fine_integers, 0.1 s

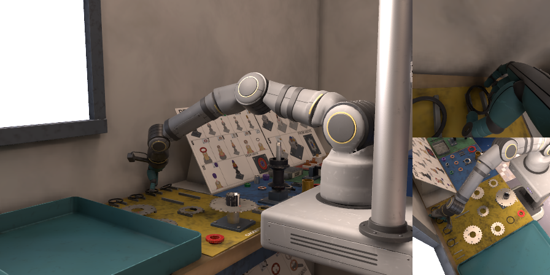R 691 8 809, 8 7 -99, 71 -71 0, 30, tips 13 10 91, 13 69 91, 5 36 62. Camera -255 859 1147, 64 -76 -13, -77 -64 -1
69097,825,80861,-28643,-11826,-1527,3039,1288,957,9077,1290,6896,9103,532,3618,6196

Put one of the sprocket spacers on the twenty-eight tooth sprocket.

69093,767,80777,-28645,-11830,-1527,2799,1288,1157,9077,1290,6596,9203,533,3614,6165
